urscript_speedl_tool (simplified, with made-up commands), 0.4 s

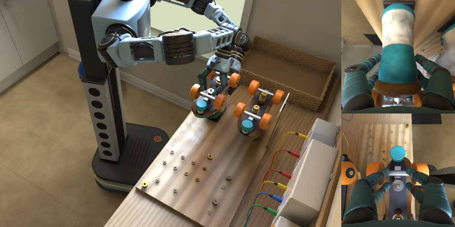R 172 860 885, -27 85 -45, -86 0 51, 32, tips 19 -24 131, 19 24 131, -19 25 132, -19 -25 132. L 244 962 1005, -42 57 -70, 86 0 -51, 66, tips 19 41 131, 19 -41 131, -19 -42 131, -19 42 131. Base. Camera 1118, 2 75 66, 100 -2 0

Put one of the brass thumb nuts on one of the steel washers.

right: speedl(in_tool([0.027, -0.001, -0.042, 0.00, 0.00, 0.00]), a=5)
right: rq_move(183)
right: set_thumb([0.000, 0.000, 0.000])
right: set_index([0.000, 0.000, 0.000])
right: set_middle([0.000, -0.003, 0.000])
right: set_ring([0.000, 0.003, -0.002])
left: speedl(in_tool([0.000, 0.000, 0.000, 0.00, 0.00, 0.00]), a=5)
left: rq_move(137)
left: set_thumb([0.000, 0.000, 0.000])
left: set_index([0.000, 0.000, 0.000])
left: set_middle([0.000, 0.000, 0.000])
left: set_ring([0.000, 0.000, 0.000])
set_base([0.000, 0.000, 0.000])
